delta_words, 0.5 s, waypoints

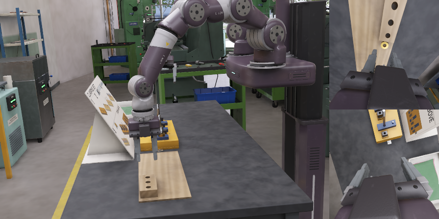R -22 303 1823, -6 87 -48, -100 -6 0, 94. L -83 423 1117, 1 100 1, -100 1 -8, 42. Base. Camera 506, -1 24 97, 100 6 0

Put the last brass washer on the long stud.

R right 0 L down 63 near 3 tipaway 0 B500500500
